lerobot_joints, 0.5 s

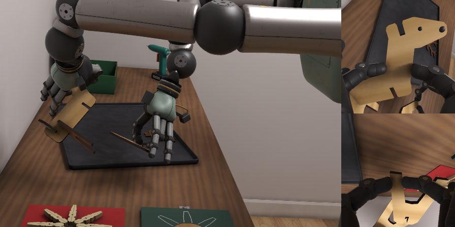R joints 89 27 -103 111 -55 -26 47, 540 4 87, 38 31 -87, -51 86 8, 10, tips 0 -17 129, 23 86 141, 0 12 131, -23 82 143. L joints 88 10 -82 33 -72 40 151, 705 -19 220, -4 -78 -63, -84 -32 45, 29, tips 0 25 130, 23 -79 145, 0 -22 131, -23 -79 145. Torso joints 727. Base. Camera 590 1173 554, -9 -95 -30, -99 7 8
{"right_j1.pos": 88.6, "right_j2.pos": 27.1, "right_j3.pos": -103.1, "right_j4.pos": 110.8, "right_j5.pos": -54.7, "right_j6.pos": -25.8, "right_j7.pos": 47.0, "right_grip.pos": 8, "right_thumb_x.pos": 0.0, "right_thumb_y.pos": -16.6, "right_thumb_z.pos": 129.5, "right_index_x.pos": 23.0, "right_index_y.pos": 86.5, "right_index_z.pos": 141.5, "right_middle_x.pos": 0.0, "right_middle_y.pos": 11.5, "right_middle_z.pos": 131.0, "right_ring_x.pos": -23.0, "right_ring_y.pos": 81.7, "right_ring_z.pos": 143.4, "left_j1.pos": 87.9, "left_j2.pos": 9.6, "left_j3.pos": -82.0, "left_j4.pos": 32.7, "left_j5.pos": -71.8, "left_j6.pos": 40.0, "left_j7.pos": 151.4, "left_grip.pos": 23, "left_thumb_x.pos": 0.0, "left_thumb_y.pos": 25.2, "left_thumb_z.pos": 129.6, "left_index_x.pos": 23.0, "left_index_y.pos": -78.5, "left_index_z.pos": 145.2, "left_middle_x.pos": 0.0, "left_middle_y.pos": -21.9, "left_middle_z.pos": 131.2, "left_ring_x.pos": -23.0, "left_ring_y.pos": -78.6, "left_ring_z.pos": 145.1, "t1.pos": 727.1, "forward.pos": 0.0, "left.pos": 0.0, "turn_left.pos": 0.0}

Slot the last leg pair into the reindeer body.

{"right_j1.pos": 80.3, "right_j2.pos": 42.1, "right_j3.pos": -101.4, "right_j4.pos": 124.6, "right_j5.pos": -37.0, "right_j6.pos": -40.5, "right_j7.pos": 57.0, "right_grip.pos": 0, "right_thumb_x.pos": 0.0, "right_thumb_y.pos": -5.6, "right_thumb_z.pos": 123.4, "right_index_x.pos": 23.0, "right_index_y.pos": 83.9, "right_index_z.pos": 142.0, "right_middle_x.pos": 0.0, "right_middle_y.pos": -4.9, "right_middle_z.pos": 120.8, "right_ring_x.pos": -23.0, "right_ring_y.pos": 78.2, "right_ring_z.pos": 145.1, "left_j1.pos": 79.8, "left_j2.pos": 14.1, "left_j3.pos": -67.5, "left_j4.pos": 53.4, "left_j5.pos": -71.7, "left_j6.pos": 24.0, "left_j7.pos": 160.0, "left_grip.pos": 12, "left_thumb_x.pos": 0.0, "left_thumb_y.pos": 14.1, "left_thumb_z.pos": 124.5, "left_index_x.pos": 23.0, "left_index_y.pos": -78.5, "left_index_z.pos": 145.2, "left_middle_x.pos": 0.0, "left_middle_y.pos": -4.0, "left_middle_z.pos": 121.3, "left_ring_x.pos": -23.0, "left_ring_y.pos": -78.5, "left_ring_z.pos": 145.2, "t1.pos": 726.6, "forward.pos": 0.0, "left.pos": -0.2, "turn_left.pos": 0.0}
